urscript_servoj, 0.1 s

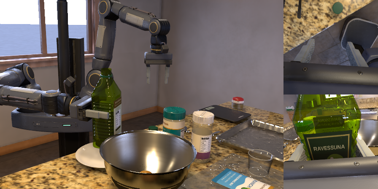R joints -2 90 69 70 4 1 89, 562 323 172, 29 96 -1, 96 -29 -3, 80. L joints 77 -12 28 99 -8 77 140, 247 480 210, 0 0 -100, 16 -99 0, 66. Torso joints 535. Camera 1427 439 458, -97 -2 -25, -3 100 3
servoj([-0.0432, 1.5705, 1.2097, 1.2168, 0.0682, 0.0156, 1.5468]) # right
rq_move(68) # right
servoj([1.3507, -0.2119, 0.4811, 1.7231, -0.1317, 1.3364, 2.4508]) # left
rq_move(103) # left
set_torso([0.535])

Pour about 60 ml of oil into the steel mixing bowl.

servoj([-0.1166, 1.5332, 1.1606, 1.1446, 0.1557, 0.0799, 1.6307]) # right
rq_move(92) # right
servoj([1.3508, -0.2114, 0.4811, 1.7237, -0.1319, 1.3354, 2.4509]) # left
